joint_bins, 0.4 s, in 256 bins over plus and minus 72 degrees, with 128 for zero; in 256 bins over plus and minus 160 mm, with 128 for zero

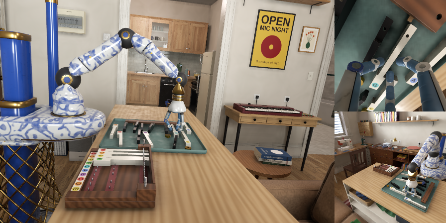R joints -9 45 -20 86 18 52 -15, 590 -40 884, 0 0 -100, 100 -3 0, 29, tips 0 -23 146, 19 12 147, -20 11 146. Torso joints 530. Base. Camera 383 -1099 1209, 14 97 -22, 99 -13 8

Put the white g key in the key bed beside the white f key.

128 128 128 128 128 128 128 9 128 135 128 122 124 129 133 125 128 128 128 128 128
